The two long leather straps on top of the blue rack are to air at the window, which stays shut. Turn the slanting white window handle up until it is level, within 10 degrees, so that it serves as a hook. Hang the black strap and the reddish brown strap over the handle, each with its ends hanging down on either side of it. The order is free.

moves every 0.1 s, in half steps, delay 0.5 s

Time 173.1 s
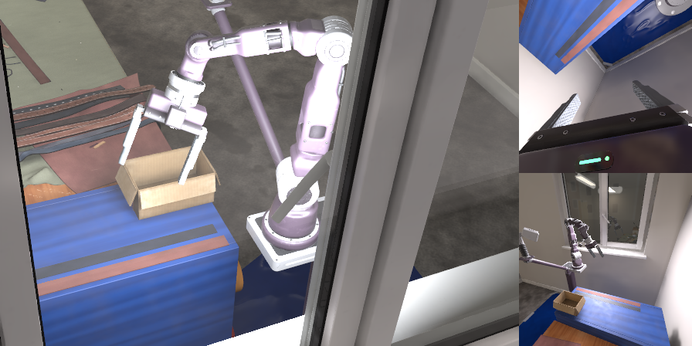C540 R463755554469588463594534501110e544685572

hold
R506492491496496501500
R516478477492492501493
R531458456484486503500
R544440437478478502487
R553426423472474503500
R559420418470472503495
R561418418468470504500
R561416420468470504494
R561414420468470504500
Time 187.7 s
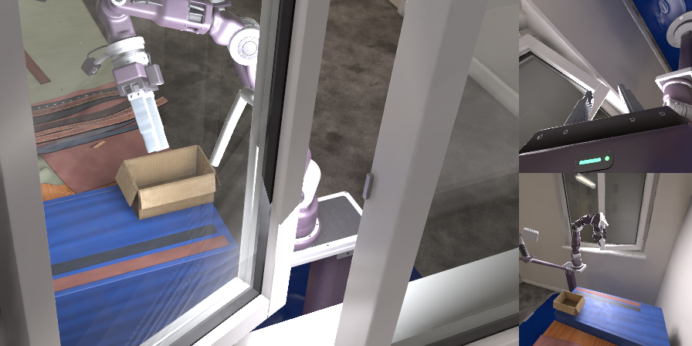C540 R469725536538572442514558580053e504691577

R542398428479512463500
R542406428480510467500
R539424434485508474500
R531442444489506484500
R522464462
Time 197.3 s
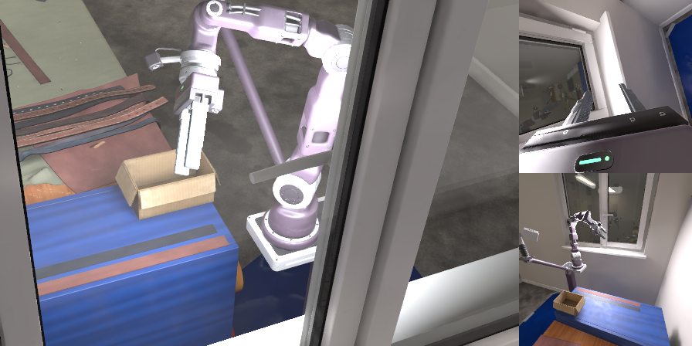C540 R482719513495565424470572563056e547685565

R452596582542500519484
R451598580542500519500
R453598577542500519500
R456598573538500518500
R458600571533500514500
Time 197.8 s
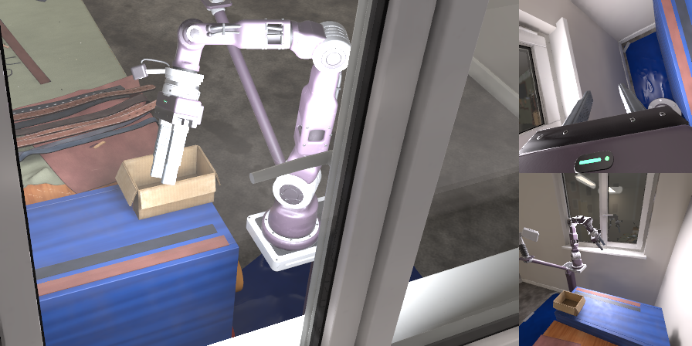C540 R470742533485584448461543581051e542685566

R461602566522502510500
R462602560514502508500
R465604555
R467608553e406518543
R472610548
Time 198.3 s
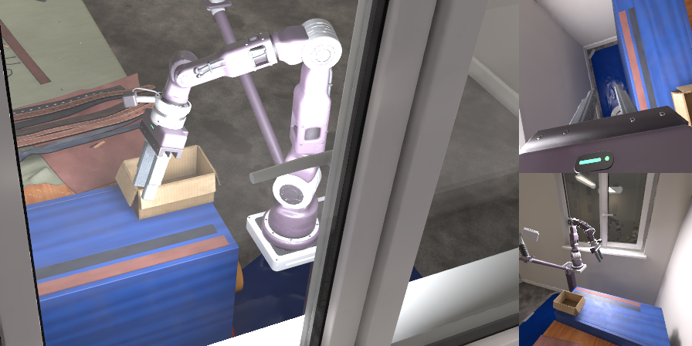C540 R459766552473593477456510589040e537684568

R475612541
R478614534
R481614530502500502500
R486602523
R491586516
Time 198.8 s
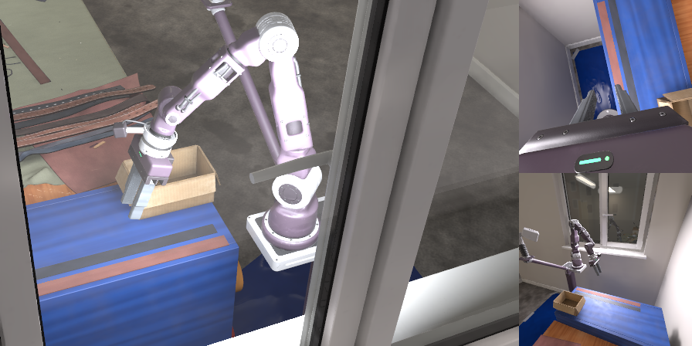C540 R450793566469594484456501590040e518686575

R495556509
R497532505
R498512502
R498504500
hold
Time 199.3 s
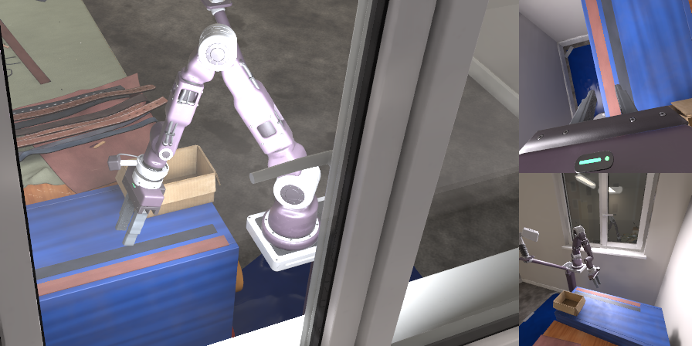C540 R445820573469594484456501590040e492698581

hold
hold
R493518497
R487538494
R480556489
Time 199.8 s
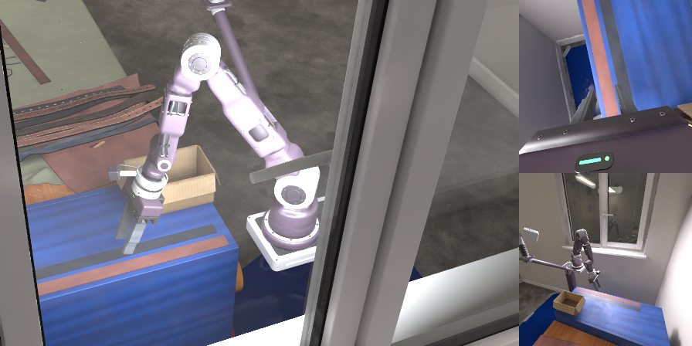C540 R445826574469594485456500590040e484703580

R478560490
R482556491
R489548496
R496536499
R500526498
R500514500
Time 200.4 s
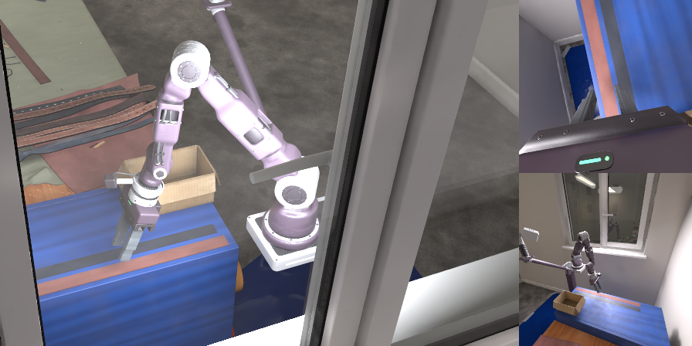C540 R443832573469594485457500590040e478709579

R500510500500500498460
hold
hold
hold
hold
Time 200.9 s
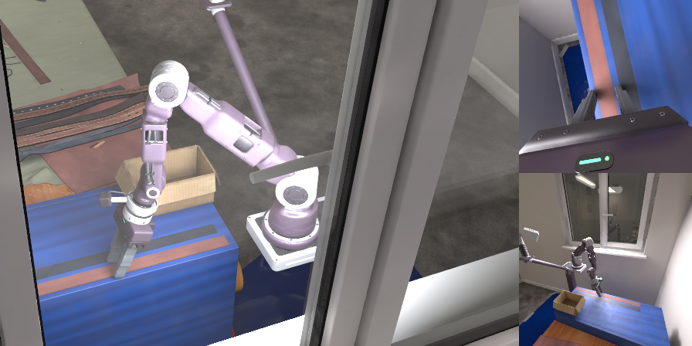C540 R440842572468594485456500590040e469718577

hold
hold
hold
hold
hold
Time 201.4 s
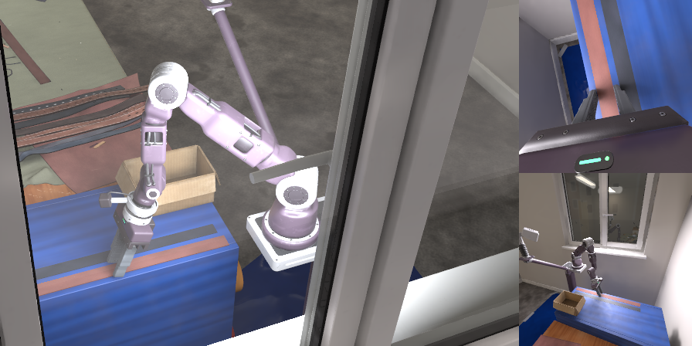C540 R440843571469594485456500590025e469718577

R501490494
R501468494
R499438496
R501416496
R501398494
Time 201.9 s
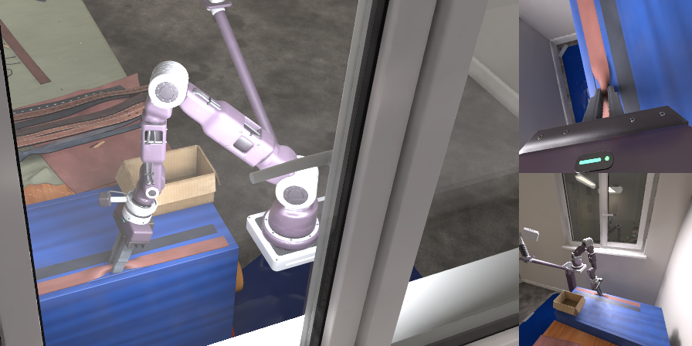C540 R440843572469594486457500590013e469718577

R503388491
R504382487
R505380485
R507380481
R508380478498498500500
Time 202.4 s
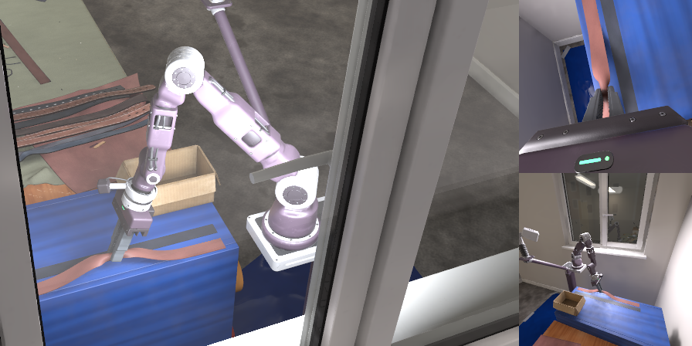C540 R440830571469594485457500590013e477709577

R510384474496496503500
R511384470494492503500
R512384465491488504500
R513384461485482507500
R515386457481478509500
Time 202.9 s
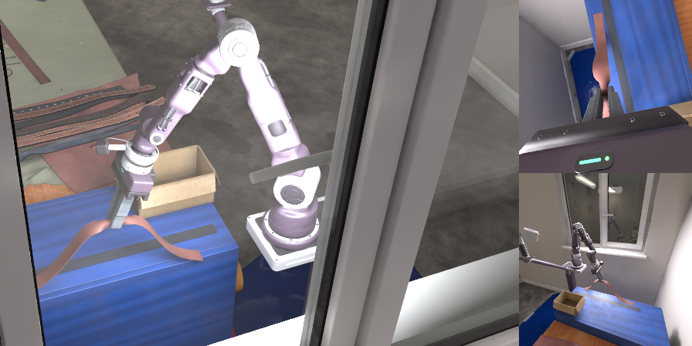C540 R441801567469594485457500590013e501692578

R518386452479474510500
R519386448479474510500
R521386446478472512500
R522390443478472512500
R526390441476472512500
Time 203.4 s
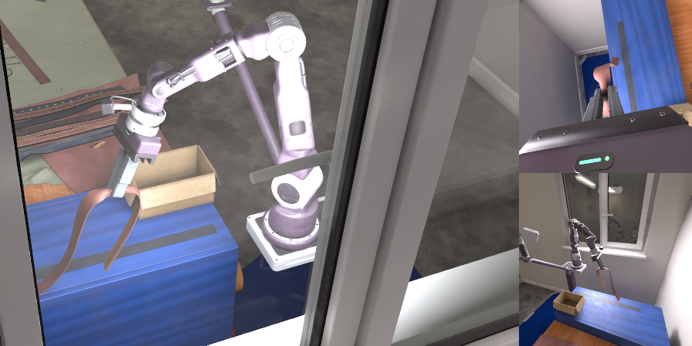C540 R444772559466591476449504586013e521686575

R528392438476472512500
R529394436476472512500
R530394432478472512500
R532396431478472512500
R536398429478472512500
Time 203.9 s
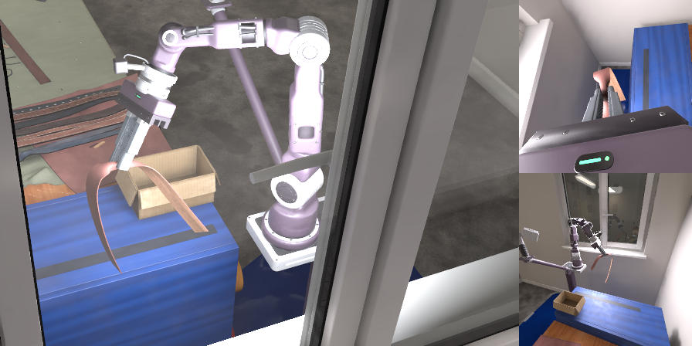C540 R449745547465582454431510571013e532684569

R538402426476472512500
R541404422476472512500
R543406421476472512500
R544408417476470512500
R546412417476472512500
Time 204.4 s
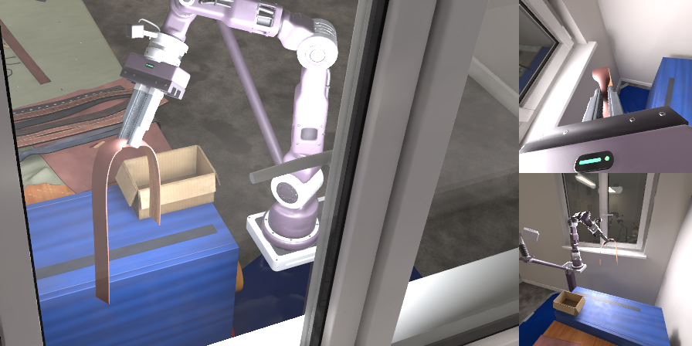C540 R456719531470569434415513552013e536684567

R548414414476472512500
R550416414476472512500
R549422412478474512500
R553426409478474512500
R556432405479478510500
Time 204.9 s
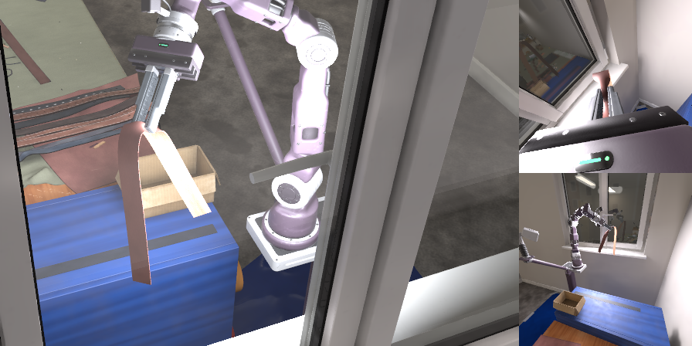C540 R466696511481553417405511528013e536684568

R555438407483482507500
R551448412487488506500
R548456418491492504500
R540466428
R535474437496498501500
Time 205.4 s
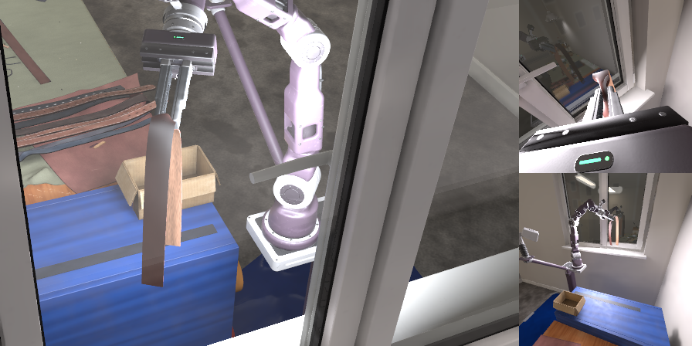C540 R478677490496537407400503505012e531685569

R530482450
R522486462
R514492473
R509494482
R505496491
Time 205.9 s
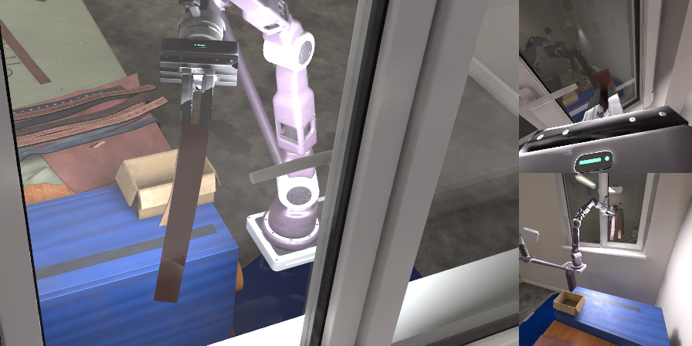C540 R489667470503531405400500497012e524686565

hold
hold
R500500500
hold
hold
